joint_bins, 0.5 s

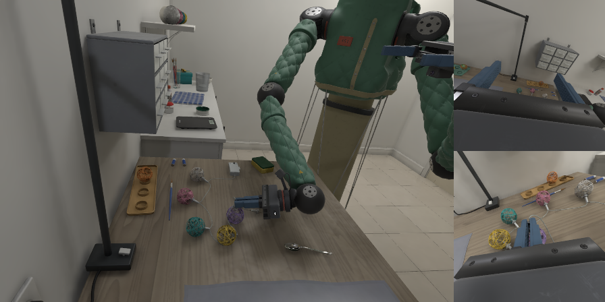R joints 56 -3 -84 45 -10 -103 -66, 947 0 78, 51 -82 -25, -85 -53 -1, 5. L joints 26 26 2 118 -108 60 -18, 801 267 540, 70 -71 -7, -71 -70 5, 110. Torso joints 813. Camera 1479 322 557, -72 -53 -44, -62 78 10

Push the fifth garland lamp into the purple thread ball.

127 127 128 129 127 126 128 1 128 128 128 127 128 128 128 255 128
